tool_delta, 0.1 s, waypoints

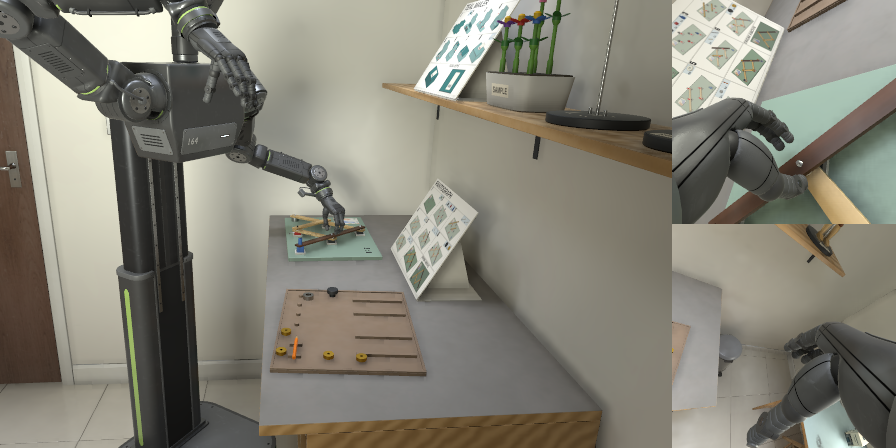R -179 75 925, 0 100 0, 87 0 -50, 81, tips 13 -10 103, 18 89 104, 3 90 105, -11 90 102, -24 88 86. L 5 590 1798, 3 100 -2, -72 4 70, 36, tips 12 -14 104, 20 -62 106, 5 -62 105, -9 -34 54, -18 -34 48. Base. Camera 657, 1 30 95, 100 -3 0

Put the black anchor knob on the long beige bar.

R499500500500500500500 L536464479499501501499t500498500i500500500m500500500r500500502l500500501 B500499500
